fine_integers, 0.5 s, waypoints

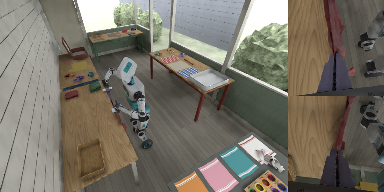R 346 -131 250, -1 54 -84, -100 -1 1, 3. L 342 149 251, 0 -54 -84, -100 -1 0, 3. Base. Camera 518 1421 1506, -31 -71 -64, -90 44 -5
34555,-13079,25027,-19054,18917,5682,317,34229,14919,25079,19053,-18822,5595,263,0,0,0

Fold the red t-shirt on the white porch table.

41371,-12982,18949,-19242,18934,4800,560,41063,14958,18920,19334,-19391,5637,0,-7,1,0
